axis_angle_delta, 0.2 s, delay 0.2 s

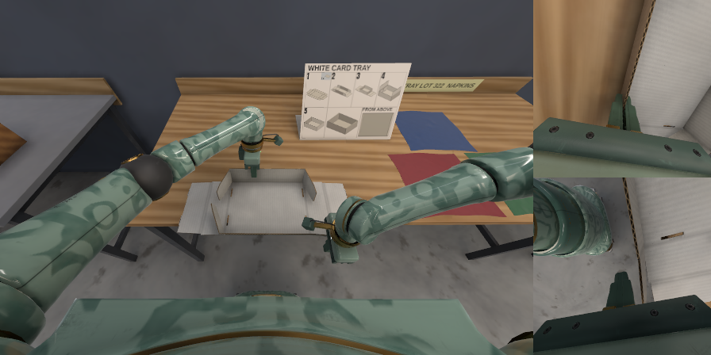R 271 -177 35, 0 2 -100, 100 -1 0, 0. L 529 46 51, -13 1 -99, -99 0 13, 2. Base. Head 0 54. Camera 136 0 571, 58 0 -81, 0 -100 0

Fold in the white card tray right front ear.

right position: 1.6 -1.0 0.0
left position: 0.0 0.0 0.0; gripper: 0.0
base: 0.0 0.0 0.0
